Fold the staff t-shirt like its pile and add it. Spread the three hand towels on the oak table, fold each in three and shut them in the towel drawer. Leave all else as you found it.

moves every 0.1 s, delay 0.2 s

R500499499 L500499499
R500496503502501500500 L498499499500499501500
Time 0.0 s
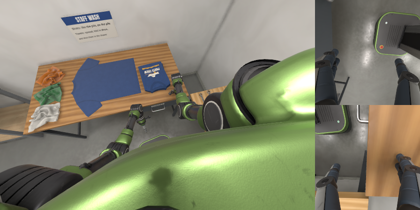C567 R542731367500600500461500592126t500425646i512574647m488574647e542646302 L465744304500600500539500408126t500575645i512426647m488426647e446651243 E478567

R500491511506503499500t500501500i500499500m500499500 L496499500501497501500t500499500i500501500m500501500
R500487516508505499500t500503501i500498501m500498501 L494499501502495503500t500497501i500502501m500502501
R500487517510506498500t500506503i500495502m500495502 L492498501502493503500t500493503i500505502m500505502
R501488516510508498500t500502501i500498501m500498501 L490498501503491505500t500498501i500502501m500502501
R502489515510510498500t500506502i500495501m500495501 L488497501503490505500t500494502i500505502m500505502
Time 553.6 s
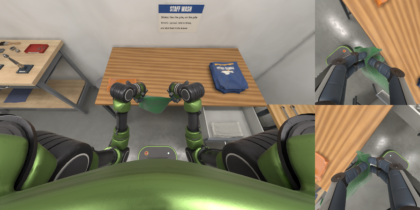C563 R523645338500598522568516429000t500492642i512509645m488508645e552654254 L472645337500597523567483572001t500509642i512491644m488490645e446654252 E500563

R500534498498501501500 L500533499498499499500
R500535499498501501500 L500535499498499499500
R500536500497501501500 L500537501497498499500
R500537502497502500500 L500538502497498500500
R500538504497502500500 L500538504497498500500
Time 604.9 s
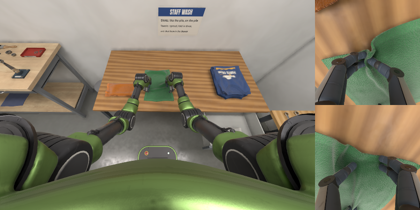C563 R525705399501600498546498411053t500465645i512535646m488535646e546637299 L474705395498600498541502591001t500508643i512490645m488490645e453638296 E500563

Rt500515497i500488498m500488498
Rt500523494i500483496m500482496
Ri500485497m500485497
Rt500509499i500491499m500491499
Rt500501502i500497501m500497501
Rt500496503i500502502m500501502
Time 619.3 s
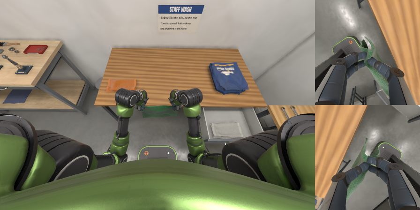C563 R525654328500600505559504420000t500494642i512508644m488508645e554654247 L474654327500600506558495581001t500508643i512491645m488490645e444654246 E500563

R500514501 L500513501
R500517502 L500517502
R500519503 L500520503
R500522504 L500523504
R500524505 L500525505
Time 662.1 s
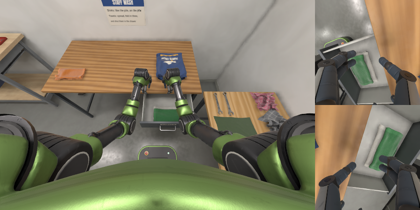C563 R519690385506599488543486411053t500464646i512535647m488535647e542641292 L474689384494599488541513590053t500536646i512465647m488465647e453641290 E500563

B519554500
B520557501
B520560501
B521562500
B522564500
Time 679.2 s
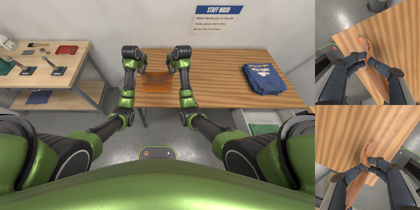C563 R522645395500599511551509414000t500492642i512508644m488508644e544636301 L471645394500599511548491587000t500508642i512491645m488490645e452636299 E500563

R500483465503495499500 L500484465502504500500
R500485461503495499500 L500485461503504501500
R500487459503495500500 L500487459503505501500
R500489458502496500500 L500489458503505501500
R500493458502496499500 L500493458502504501500
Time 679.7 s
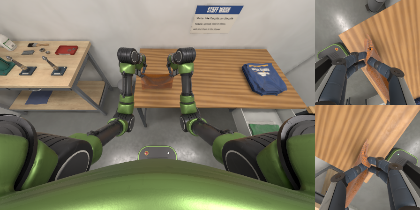C563 R522638382500599515556512418000t500492642i512508644m488507644e545640295 L471638381500599515553488584000t500508642i512491645m488490645e451640293 E500563

R500496459502496499500 L500496459501504501500
R501498459 L501499460
R501500459500497500500 L500500459500503500500
R500502459 L500502459
R500503459499498500500 L500503458500503500500
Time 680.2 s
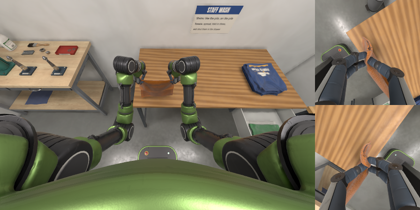C563 R522636365500598518560514422000t500492642i512508644m488507644e546646284 L471636365500598517558486580000t500508642i512491645m488490645e451646283 E500563

R500504459500498499500 L500504459
R500505460500498499500 L500505460500502501500
R500506462499498499500 L500506462499502501500
R500508464498498500500 L500508464
R500512465497499500500 L500512466497500500500
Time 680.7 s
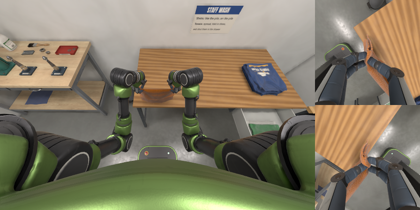C563 R522638349500598518563514423000t500492642i512508644m488507644e548650272 L472638348500598518560486578000t500508642i512491645m488490645e449650270 E500563

R500518466495501500500 L500517466495499500500
R501524468494502500500 L500524468494499500500
R500528471494502500500 L500528470493498500500
R500531477494502500500 L500531477494498500500
R500531483495502500500 L500531483495498499500
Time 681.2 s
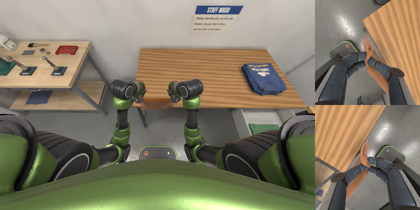C563 R522645335500599512563510423000t500492642i512508644m488507644e550653259 L472645334500599513560490579000t500508642i512491645m488490645e447653257 E500563

R501530490 L500530490496499499500
R500528494498501500500 L500529494
R500526496 L500526496499499500500
R500525497499501500500 L500525497
R500522497 L500522497
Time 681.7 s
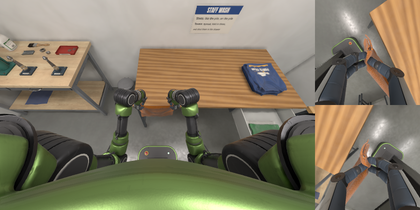C563 R522657330500600506561505421000t500492642i512508644m488507644e554654247 L472658329500600506559495581000t500508642i512491645m488490645e444654245 E500563

R500520498 L500519498499499500500
R500516498 L500516498
R500513499 L500513499
R500508499 L500509499
hold
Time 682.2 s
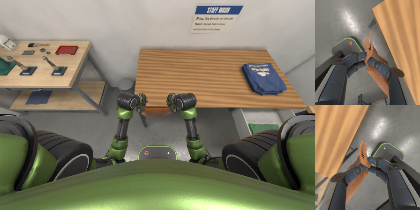C563 R523666329500600506560504420000t500492642i512508644m488507644e556654241 L472666328500600505557496582000t500507642i512491645m488490645e442654239 E500563

hold
hold
hold
L500499499
hold
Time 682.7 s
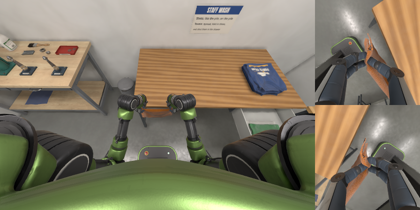C563 R522668329500600506560504420000t500492642i512508644m488507644e557654240 L472668328500600505557496582000t500507642i512491645m488490645e442654238 E500563

hold
hold
hold
hold
R500500499
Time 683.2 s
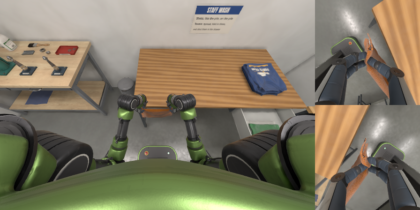C563 R522668329500600506560504420000t500492642i512508644m488507644e557654240 L472668328500600505557496582000t500507642i512491645m488490645e442654238 E500563

hold
hold
hold
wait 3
R500503499 L500503499
R500508500499501500500 L500508500
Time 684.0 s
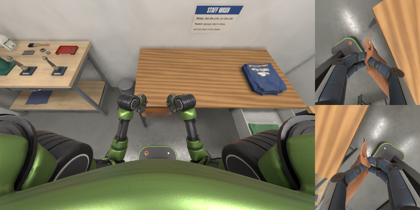C563 R522668329500600506560504420000t500492642i512508644m488507644e557654239 L472668328500600505557496582000t500507642i512491645m488490645e442654238 E500563

R500513501 L500513500
R500517501 L500517502500499500500
R501520503 L500520503
R500522504500501501500 L500522505500499500500
R500525507 L500525507500499500500
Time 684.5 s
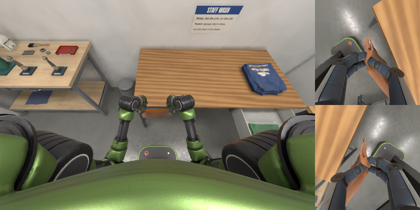C563 R522672330500600505559504420000t500492642i512508644m488507644e557654239 L472672329500600505557496582000t500507642i512491645m488490645e441653236 E500563

R500526509500502500500 L500526509499499500500
R501526512 L500526511499498500500
R501525514500502500500 L500525514
R500522518499502500500 L500522518500498500500
R500520521499503500500 L500520521500497500500
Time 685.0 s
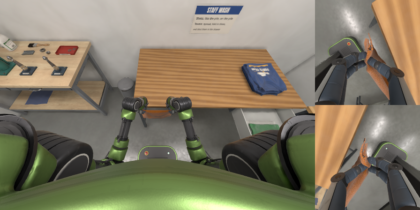C563 R522683334500600504558503418000t500492642i512508644m488507644e557653238 L472683333500600503555497583000t500507642i512491645m488490645e441653236 E500563

R500517526499503500500 L500517526500497500500
R500516530500503500500 L500516530499497500500
R500513534500503500500 L500513534499497500500
R500512536500503500500 L500512536500496500500
R500509537500503500500 L500509537500496500500
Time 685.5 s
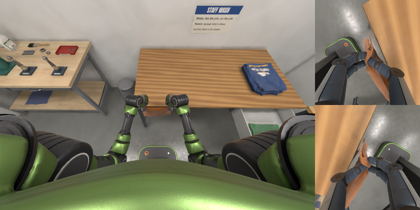C563 R522691343500600503555502416000t500492642i512507644m488507644e555654245 L472691342500600503553498585000t500507642i512491645m488490645e443654243 E500563

R500507536500503500500 L499507536
R500504535500503500500 L499504535500497499500
R500503535500503500500 L500503535500497499500
R500502535500503500500 L500502535500497500500
R500502535499503500500 L500502536499497500500
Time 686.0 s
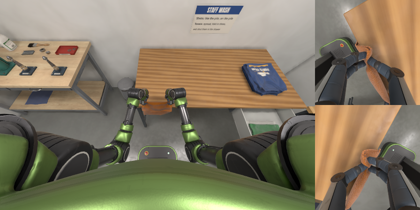C563 R522695359500600502551501414000t500492642i512507644m488507644e551653258 L471695358500600501548499588000t500507642i512491645m488490645e446653257 E500563

R500501536 L500501536
R500501536500503500500 L500501536500498500500
R500501536 L500501535500498500500
R500501535500502500500 L500501535500498500500
R500500535500502500500 L500500535500498500500
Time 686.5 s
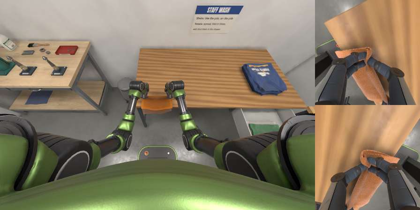C563 R522696374500600500547500412000t500492642i512507644m488508645e548650273 L471696373500600500545500589000t500507642i512491645m488490645e448650271 E500563

R500500534 L500500535
R500500532 L500500533501498500500
R500499530501501500500 L499500530
R500499527 L499499527
R500499524501502500500 L499499524
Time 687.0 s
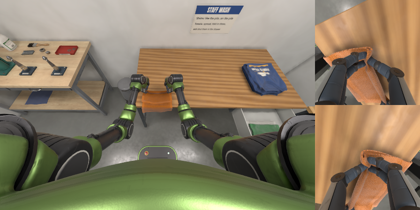C563 R522697388500600500545499411000t500492642i512507644m488508645e546644286 L471697388500600500542500591000t500507642i512491645m488490645e450644285 E500563

R500499521 L500499521500499500500
R500499518 L500499518
R500499515 L500499515
R500499511 L500498511
R500499507 L500499506
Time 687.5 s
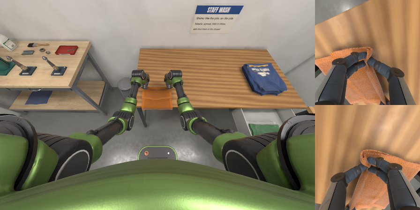C563 R522697398500600500544500410000t500492642i512507644m488508645e545639296 L471697398500600500541500591000t500507642i512491645m488490645e451639295 E500563

hold
L500499500
hold
hold
hold
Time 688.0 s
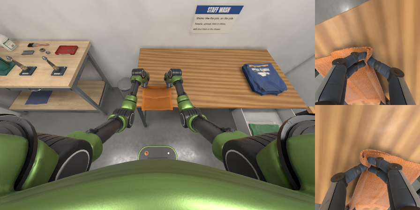C563 R522697401500600500544500410000t500492642i512507644m488508645e544637299 L471697400500600500541500591000t500507642i512492645m488490645e451637298 E500563

hold
hold
hold
hold
hold
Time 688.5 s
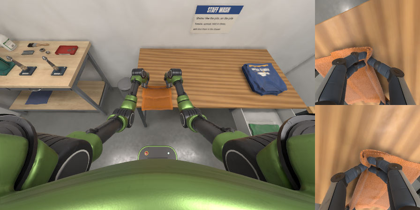C563 R522697401500600500544500410000t500492642i512507644m488508645e544637299 L471697400500600500541500591000t500507642i512492645m488490645e451637298 E500563

B504500500
B513500500
B524500500
B534500500
B541500500
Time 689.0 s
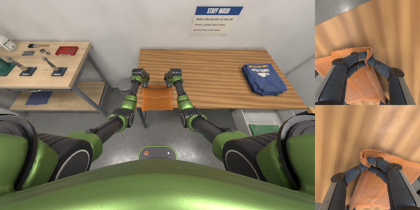C563 R522696402500600501544501410000t500492642i512507644m488508645e544637300 L471696401500600500541500591000t500507642i512492645m488490645e451637299 E500563

R500500502 B545500500
B545500500
B542500500
B535500499
B526500499
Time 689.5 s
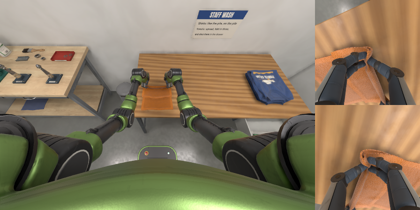C563 R522697400500600500544500410000t500492642i512507644m488508645e544636296 L471697400500600499541501591000t500507642i512492645m488490645e451636295 E500563

B515500500
hold
hold
hold
hold
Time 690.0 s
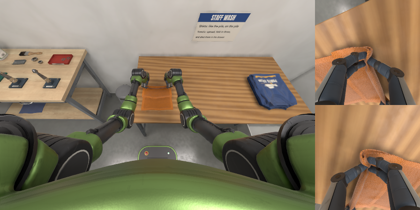C563 R522697400500600500544500410000t500492642i512507644m488508645e544637297 L471697399500600499541500591000t500507642i512492645m488490645e451637296 E500563

hold
hold
hold
hold
hold
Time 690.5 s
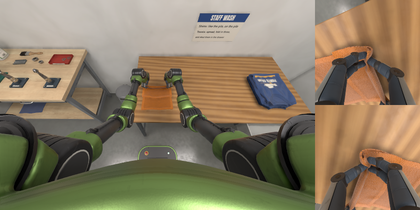C563 R522697401500600500544500410000t500492642i512507644m488508645e544637299 L471697400500600499541500591000t500507642i512492645m488490645e451637298 E500563

hold
hold
hold
R500497498 L500497498
R500494497501500500500 L500494496501500500500
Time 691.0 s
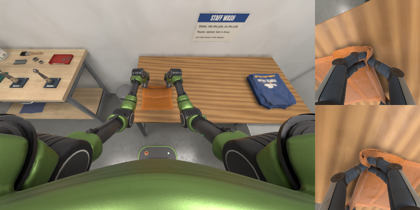C563 R522697401500600500544500410000t500492642i512507644m488508645e544637299 L471697400500600500541500591000t500507642i512492645m488490645e451637298 E500563

R500491495502499500500 L500491494502501500500
R500489493 L500490493
R500488492502499500500 L500488491502501500500
R500487491502499500500 L500487490502501500500
R500486489502499500500 L500486488502501500500
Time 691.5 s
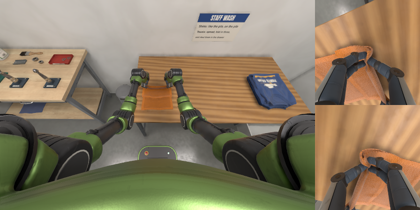C563 R522694400500600502545502410000t500492642i512507644m488508645e545638297 L471695399500600501542499591000t500507642i512492645m488490645e451638296 E500563

R501486486502499500500 L500486485502501500500
R500485483503499500500 L500485482503501500500
R500485480503498500500 L500485479
R500486478 L500486477502501500500
R500488476502499500500 L500488477502501500500
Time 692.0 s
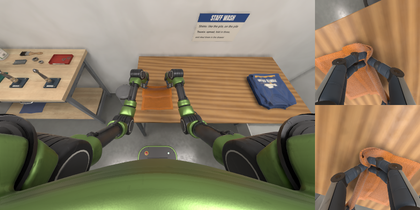C563 R522689395500600506546505411000t500492642i512507644m488507644e545641292 L471689393500600505543496590000t500507642i512492645m488490645e451642290 E500563

R500490475502499500500 L500490475502502500500
R500492475502499500500 L500491475502501500500
R500493474502499500500 L500492474502501500500
R500495474502499500500 L500494474502501500500
R500496474502499500500 L500496473502501500500
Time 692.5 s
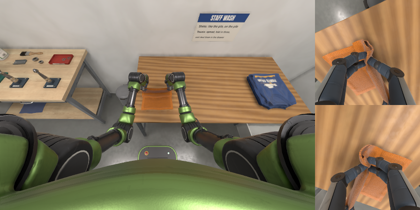C563 R522685385500600509548508412000t500492642i512507644m488507644e547646282 L471685384500600508545493589000t500507642i512492645m488490645e450647281 E500563

R500498474502499500500 L500498473502501500500
R501501474 L500500473502501500500
R501504474502499500500 L500503473502501500500
R501506474 L500505474
R500507474502499499500 L500507474502501501500
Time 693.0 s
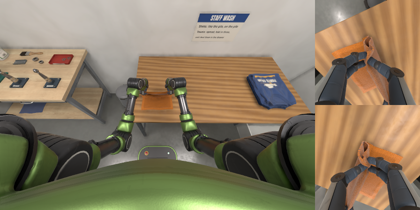C563 R522684375500599512549510413000t500492642i512507644m488507644e548650272 L471684373500599511546490588000t500508642i512492645m488490645e448650270 E500563

R500508475502499499500 L500508475
R500510476502499500500 L500509475502501500500
R500511477502499500500 L500511476502501500500
R500513477502499500500 L500512476502502500500
R500514478502499500500 L500514478502502500500
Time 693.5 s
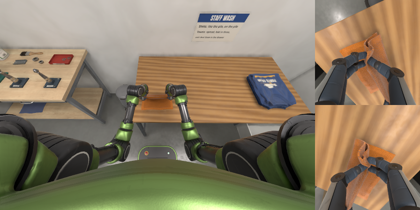C563 R522687365500599515550513414000t500492642i512507644m488507644e551653261 L471687363500599514547488587000t500508642i512492645m488490645e447653259 E500563

R501515479502499500500 L500515479502501500500
R501515481502499500500 L500515481502501500500
R500514484502499500500 L500515482502500500500
R500514486 L500514485
R500513488 L500513487502500500500
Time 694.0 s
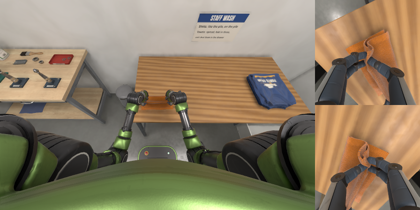C563 R522693357500598517551515415000t500492642i512507644m488507644e553654251 L471693355500599516549486586000t500508642i512492645m488490645e444654248 E500563

R500512489501500500500 L500512489
R500511491 L500511491
R500509493501500500500 L500509493
R501507494 L500507494
R501504496501500500500
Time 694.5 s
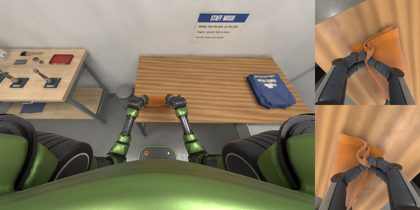C563 R522699353500598519551516416000t500492642i512507644m488507644e555654245 L471698351500598518549484586000t500508642i512492644m488490645e443654242 E500563

hold
R500500499
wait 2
R500501499496500500500 L499501499497500500500
R500502498492499500500 L499503498493501500500
R500503498489499500500 L500504497490501500500
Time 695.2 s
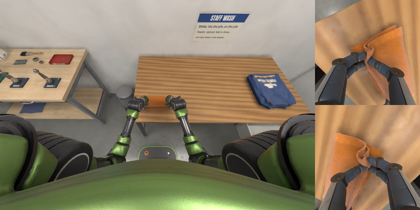C563 R523700352500598519551517416000t500492642i512507644m488507644e555654243 L472700350500598518549484586000t500508642i512492644m488490645e443654240 E500563

R500504498489499500500t500516492i500488494m500487494 L500504497489501500500t500484492m500514494
R500502498492500500500t500514493i500489495m500489495 L500502498492500500500t500485493i500512495
Rt500512495i500490496m500490496 L500500498495500500500t500486494m500513495
Rt500508497i500494498m500493498 L500499498t500491497i500508497m500509497
Rt500498501i500503500m500502500 Lt500502501i500499500m500500499
